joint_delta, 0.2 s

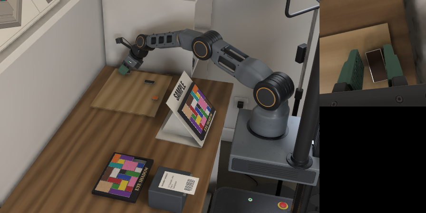R joints 27 68 44 24 36 140, 731 -288 31, 59 -3 -81, -5 -100 0, 32. Torso joints 415. Base. Camera 110 1479 1111, 20 -80 -57, -97 -25 1

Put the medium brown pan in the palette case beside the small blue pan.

R496495508515504473500
